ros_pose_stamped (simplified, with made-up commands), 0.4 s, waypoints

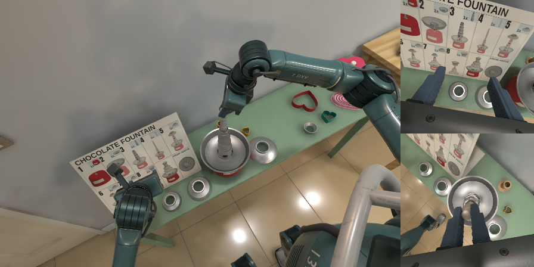R 526 -2 387, 21 29 -93, 82 -58 0, 12. L 478 299 318, 64 -3 -77, -4 -100 1, 64. Base. Camera 183 171 918, 50 -13 -86, -44 -89 -13
right_pose: {position: {x: 0.5257, y: -0.0020, z: 0.3865}, orientation: {x: -0.874, y: -0.452, z: -0.161, w: 0.083}}
right_gripper: {position: 0.0123}
left_pose: {position: {x: 0.4781, y: 0.2987, z: 0.3177}, orientation: {x: 0.940, y: -0.018, z: 0.340, w: 0.010}}
left_gripper: {position: 0.0644}
base: {forward: 0.0000, left: 0.0000, turn_left: 0.000}

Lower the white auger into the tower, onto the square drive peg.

right_pose: {position: {x: 0.5259, y: -0.0021, z: 0.3246}, orientation: {x: -0.874, y: -0.452, z: -0.160, w: 0.083}}
right_gripper: {position: 0.0099}
left_pose: {position: {x: 0.4781, y: 0.2988, z: 0.3177}, orientation: {x: 0.940, y: -0.018, z: 0.340, w: 0.010}}
base: {forward: -0.0001, left: 0.0000, turn_left: 0.000}
